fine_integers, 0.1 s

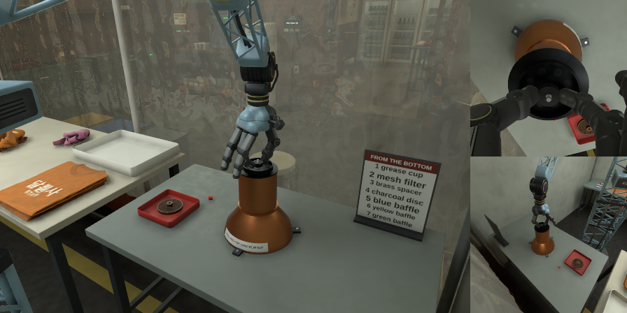R 486 -539 264, 0 1 -100, -71 70 0, 23, tips 0 -24 174, 30 95 176, 0 22 176, -30 99 175. Camera -402 -689 693, 88 22 -42, 22 -97 -3
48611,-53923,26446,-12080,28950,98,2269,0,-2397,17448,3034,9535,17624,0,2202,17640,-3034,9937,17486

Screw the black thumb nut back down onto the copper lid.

48620,-53948,26425,-5794,30817,84,823,0,747,15962,3034,9526,17631,0,-2478,14954,-3034,9915,17499
